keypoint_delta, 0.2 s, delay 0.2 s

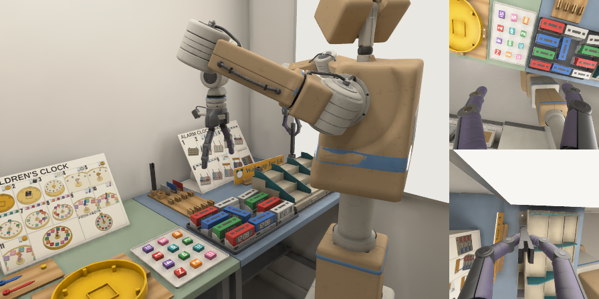R 326 399 1592, 16 98 13, 69 -2 -73, 10, tips 0 -13 145, 0 14 146. L -28 297 927, 0 100 0, 52 0 85, 126, tips 0 75 146, 0 -74 147. Base. Camera 636, -1 29 96, 100 3 0

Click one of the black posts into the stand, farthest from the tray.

R499509500508500491495500505t500519490i500470484 L500500500500500500500500500 B500500500
